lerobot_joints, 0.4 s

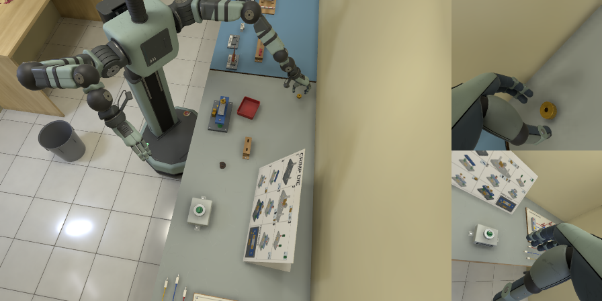R joints 164 57 43 105 71 -14 -47, 480 -344 385, 0 0 -100, 100 0 0, 81, tips 13 -10 103, 18 89 104, 3 90 105, -11 90 102. L joints 105 35 16 64 25 2 -6, 600 490 43, -1 0 -100, -75 -67 0, 48, tips 13 -9 105, 20 -69 106, 5 -70 105, -8 -34 56. Torso joints 755. Base. Camera 1016 -447 1241, -33 31 -89, 70 71 -1
{"right_j1.pos": 163.6, "right_j2.pos": 57.1, "right_j3.pos": 43.3, "right_j4.pos": 105.1, "right_j5.pos": 70.9, "right_j6.pos": -14.4, "right_j7.pos": -47.4, "right_grip.pos": 100, "right_thumb_x.pos": 12.5, "right_thumb_y.pos": -10.3, "right_thumb_z.pos": 103.3, "right_index_x.pos": 17.8, "right_index_y.pos": 89.0, "right_index_z.pos": 104.3, "right_middle_x.pos": 3.3, "right_middle_y.pos": 89.6, "right_middle_z.pos": 105.3, "right_ring_x.pos": -10.5, "right_ring_y.pos": 89.9, "right_ring_z.pos": 102.2, "left_j1.pos": 104.6, "left_j2.pos": 35.5, "left_j3.pos": 16.1, "left_j4.pos": 64.0, "left_j5.pos": 25.4, "left_j6.pos": 1.7, "left_j7.pos": -6.3, "left_grip.pos": 59, "left_thumb_x.pos": 12.8, "left_thumb_y.pos": -9.2, "left_thumb_z.pos": 104.6, "left_index_x.pos": 19.9, "left_index_y.pos": -69.4, "left_index_z.pos": 105.5, "left_middle_x.pos": 5.2, "left_middle_y.pos": -69.5, "left_middle_z.pos": 105.4, "left_ring_x.pos": -8.1, "left_ring_y.pos": -33.5, "left_ring_z.pos": 55.7, "t1.pos": 754.6, "forward.pos": 0.0, "left.pos": 0.0, "turn_left.pos": 0.0}

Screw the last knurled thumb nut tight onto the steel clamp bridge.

{"right_j1.pos": 163.6, "right_j2.pos": 57.1, "right_j3.pos": 43.3, "right_j4.pos": 105.1, "right_j5.pos": 70.9, "right_j6.pos": -14.4, "right_j7.pos": -47.5, "right_grip.pos": 100, "right_thumb_x.pos": 12.5, "right_thumb_y.pos": -10.3, "right_thumb_z.pos": 103.3, "right_index_x.pos": 17.8, "right_index_y.pos": 89.0, "right_index_z.pos": 104.3, "right_middle_x.pos": 3.3, "right_middle_y.pos": 89.6, "right_middle_z.pos": 105.3, "right_ring_x.pos": -10.6, "right_ring_y.pos": 89.9, "right_ring_z.pos": 102.2, "left_j1.pos": 101.9, "left_j2.pos": 33.1, "left_j3.pos": 17.7, "left_j4.pos": 59.8, "left_j5.pos": 29.1, "left_j6.pos": -0.1, "left_j7.pos": -2.0, "left_grip.pos": 60, "left_thumb_x.pos": 12.9, "left_thumb_y.pos": -8.8, "left_thumb_z.pos": 104.6, "left_index_x.pos": 19.9, "left_index_y.pos": -69.6, "left_index_z.pos": 105.5, "left_middle_x.pos": 5.2, "left_middle_y.pos": -70.3, "left_middle_z.pos": 105.4, "left_ring_x.pos": -8.1, "left_ring_y.pos": -34.3, "left_ring_z.pos": 55.2, "t1.pos": 754.6, "forward.pos": 0.0, "left.pos": 0.0, "turn_left.pos": 0.0}
